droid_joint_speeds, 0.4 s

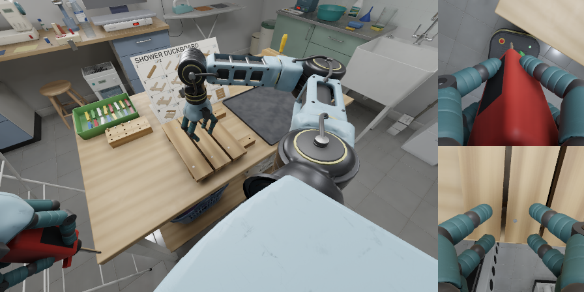R joints 82 81 -77 123 -88 95 -36, 389 -320 150, 0 1 -100, -20 -98 -1, 35, tips 18 -26 131, 19 26 131, -19 26 131, -19 -26 131. L joints 105 36 -78 122 -68 101 11, 332 79 260, 0 1 -100, 20 -98 -1, 15, tips 22 15 128, 19 -16 130, -19 -15 129, -19 18 130. Torso joints 740. Base. Head -52 52. Camera 102 -62 553, 38 -49 -78, -78 -62 0

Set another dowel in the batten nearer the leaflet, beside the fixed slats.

[0.00, 0.01, 0.00, 0.00, 0.00, -0.01, -0.01, 0.69, 0.000, 0.000, 0.000, 0.000, 0.000, 0.000, 0.000, 0.000, 0.000, 0.000, 0.000, 0.000, 0.00, -0.02, 0.00, -0.01, 0.00, 0.00, 0.01, 1.00, 0.000, 0.000, 0.000, 0.000, 0.000, 0.000, 0.000, 0.000, 0.000, 0.000, 0.000, 0.000, 0.000, 0.057, 0.089, 0.507, 0.00, 0.00]
